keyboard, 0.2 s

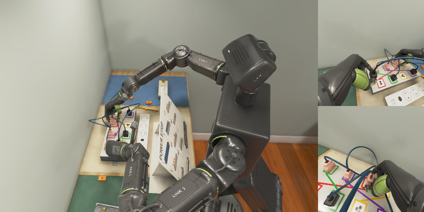R -239 887 806, -1 94 -35, -100 1 6, 16, tips 15 26 125, 15 68 126, 7 45 64, -10 42 57, -22 42 51. L -169 799 586, 2 74 67, 100 0 -4, 10, tips 15 -30 124, 15 -65 125, 7 -45 63, -10 -43 56, -22 -42 51. Base. Camera 1768, 0 70 72, 100 -1 0

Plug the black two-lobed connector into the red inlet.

R> d1 f8 x15 middle 0 0 -1 ring 0 1 -1 L> x10
